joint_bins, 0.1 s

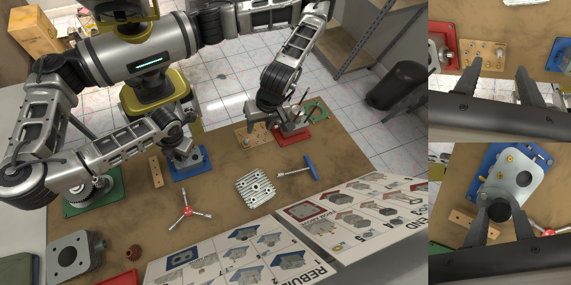R joints 96 20 -102 124 -91 78 156, 288 -29 99, 0 0 -100, 79 61 0, 32. L joints 116 59 -108 122 104 -87 -135, 362 226 192, 0 0 -100, -27 -96 0, 50. Torso joints 389. Base. Camera 590 -49 736, -40 21 -89, 47 88 -1

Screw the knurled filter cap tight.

128 128 128 128 128 128 130 98 128 128 128 128 128 128 128 116 128 128 128 128
